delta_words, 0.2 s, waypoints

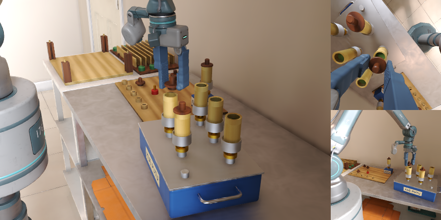R -3 339 881, 4 100 0, -83 3 56, 40. Base. Camera 572, 0 43 90, 100 1 0

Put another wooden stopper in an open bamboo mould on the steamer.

R left 5 down 6 near 8 close 10 B500500500
